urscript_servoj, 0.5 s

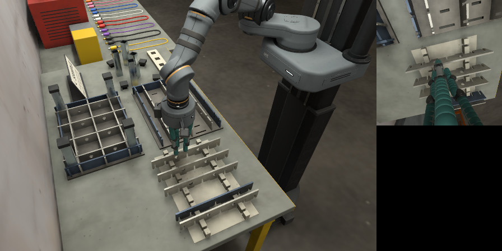R joints 40 -69 59 79 -13 49 76, 571 109 78, 0 0 -100, -87 -50 0, 24. Torso joints 878. Base. Camera 806 684 783, -30 -65 -70, -91 42 0
servoj([0.7048, -1.2002, 1.0260, 1.3873, -0.2270, 0.8531, 1.3254])
rq_move(207)
set_torso([0.878])
set_base([0.000, 0.000, 0.0000])

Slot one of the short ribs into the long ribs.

servoj([0.7116, -1.2077, 1.0707, 1.3852, -0.2101, 0.7984, 1.3395])
